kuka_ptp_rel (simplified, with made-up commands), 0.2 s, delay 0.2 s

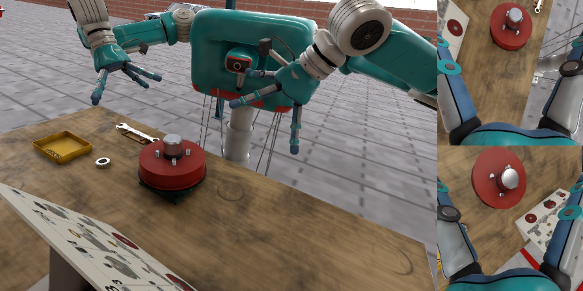R joints 60 49 -36 101 92 -89 44, 477 -160 271, 4 47 -88, 97 20 15, 126, tips 0 -105 99, 103 0 102, 0 103 102, -103 0 102. L joints 64 62 -42 106 -70 83 -64, 430 180 306, -6 -53 -85, -51 -72 48, 126, tips 0 105 99, 104 0 100, 0 -104 100, -104 0 100. Torso joints 491. Base. Camera 872 271 488, -78 -33 -53, -44 89 9

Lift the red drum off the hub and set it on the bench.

R: PTP_REL {A1 -6.12, A2 1.89, A3 4.30, A4 4.06, A5 3.21, A6 4.97, A7 15.37}
L: PTP_REL {A1 -5.45, A2 -6.39, A3 1.33, A4 -1.48, A5 -0.84, A6 -7.53, A7 -9.03}
